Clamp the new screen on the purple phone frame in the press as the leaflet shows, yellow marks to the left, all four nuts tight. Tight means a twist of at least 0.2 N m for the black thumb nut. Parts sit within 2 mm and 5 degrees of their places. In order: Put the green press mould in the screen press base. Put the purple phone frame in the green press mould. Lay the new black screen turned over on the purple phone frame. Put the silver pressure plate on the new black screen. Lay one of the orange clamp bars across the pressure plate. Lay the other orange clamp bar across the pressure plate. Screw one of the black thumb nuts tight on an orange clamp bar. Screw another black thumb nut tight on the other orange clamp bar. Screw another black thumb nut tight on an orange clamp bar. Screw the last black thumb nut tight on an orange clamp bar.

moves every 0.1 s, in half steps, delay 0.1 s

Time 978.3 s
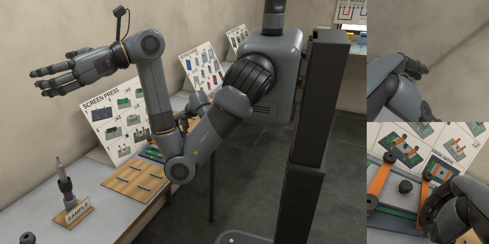C529 R494670532499600499434500575015t509531622i525563624m506563625r487542557e593636551 L427551411406517531528485595096t517513622i529394623m506393625r482393621e498627415

Rt515528489r500501500
hold
Rt511522493i499490497m500491496
Rt503508498i500496499m500497499
R496496499t499500500i500501500m500501500r500499500
Rt500499500i500501500m500501500
R499492497t501499500i500502500m500502500
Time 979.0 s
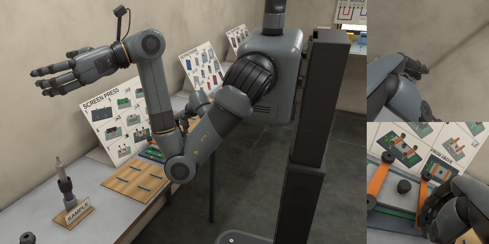C529 R494670533500600499435500576018t509529623i525565624m506563624r486542556e593636551 L427551411406517531528485595096t517513622i529394623m506393625r482393621e498627415

R499470497t501499500i500502500m500502500
R503448499501496503500t502494500i501506500m500506500r500500502
R514446496507486511500t504489500i501511500m500512499r500499505e518486527
R528452493514474522500t505485501i501516501m500516500r500498506
R539462492517468529500t504483500i502518500m500517500r500499506 L503498503
